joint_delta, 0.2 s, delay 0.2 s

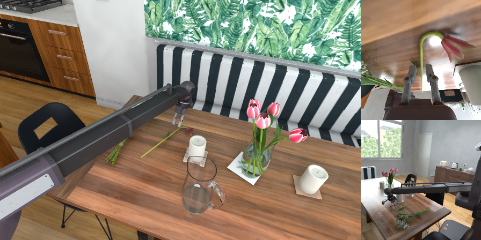R joints -52 252 252 -3 -112 171, 618 712 814, -19 -32 -93, 87 -49 -1, 20. Torso joints 495. Camera 641 -122 1540, -1 77 -64, 100 5 6

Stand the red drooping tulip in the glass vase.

T496
